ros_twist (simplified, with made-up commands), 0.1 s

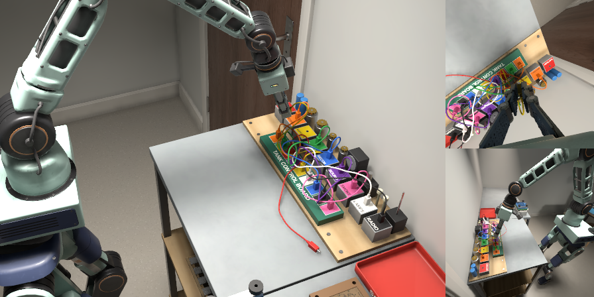R 635 75 167, 35 14 -93, 20 95 22, 11. Base. Camera 159 -909 1009, 22 71 -67, 95 -30 0

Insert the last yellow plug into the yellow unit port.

twist: {linear: {x: 0.113, y: 0.013, z: -0.037}, angular: {x: -0.38, y: -0.42, z: 0.43}}
gripper: {position: 0.000}
cmd_vel: {linear: {x: 0.000, y: 0.000}, angular: {z: 0.00}}
